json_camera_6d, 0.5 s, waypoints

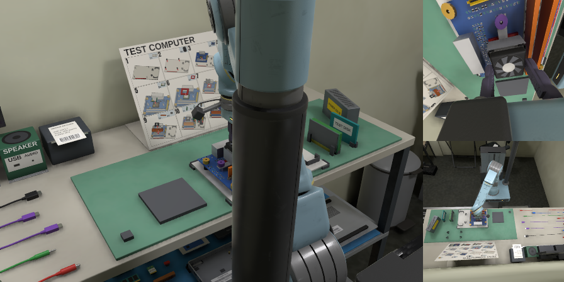R 56 -8 1057, 2 87 50, 51 42 -75, 49. Base. Camera 625, -2 -86 -50
{"arm": {"position": [0.056, -0.008, 1.057], "rotation": [0.860, -0.268, 0.435, 0.510, 0.418, -0.751], "gripper": 0.049}, "base": [0.000, 0.000, 0.000]}

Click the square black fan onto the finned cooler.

{"arm": {"position": [0.056, -0.008, 1.057], "rotation": [0.860, -0.267, 0.435, 0.511, 0.421, -0.749], "gripper": 0.064}, "base": [0.000, 0.000, 0.000]}
